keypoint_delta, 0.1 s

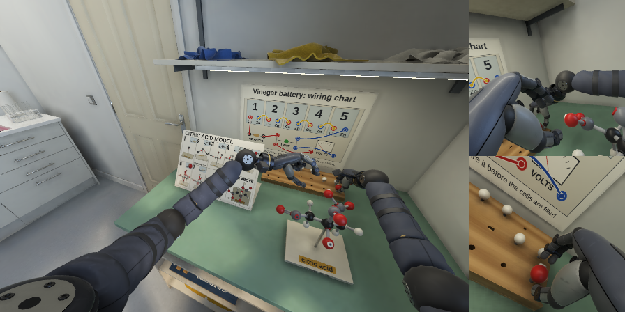R 499 520 539, 4 97 23, 37 -23 90, 41, tips 15 19 125, 23 75 126, 6 75 126, -10 40 67, -21 39 60. L 252 352 403, 71 65 -27, -70 62 -36, 41, tips 15 -18 125, 24 -75 125, 7 -75 125, -10 -40 66, -21 -39 59. Base. Head 22 33. Camera 590, 0 55 84, 100 0 0

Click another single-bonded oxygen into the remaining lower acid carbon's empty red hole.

R500505501501500504498502496t500500500i500500500m500500500r500500500l500500499 L500500500503497501497503498t500500500i500500500m500500500l500500500 B500500500 E499500
